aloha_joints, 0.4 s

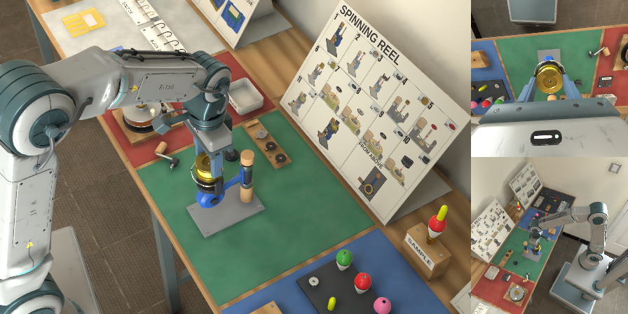R joints -13 12 10 113 -2 56 17, 451 159 191, 0 0 -100, -12 99 0, 52. Torso joints 487. Base. Camera 192 -583 1168, 25 58 -78, 92 -39 0
[-0.229, 0.204, 0.176, 1.967, -0.039, 0.978, 0.301, 0.47, 0.487, 0.000, 0.000, 0.000]

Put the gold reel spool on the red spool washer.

[-0.231, 0.218, 0.175, 1.983, -0.042, 0.948, 0.304, 0.38, 0.487, 0.000, 0.000, 0.000]
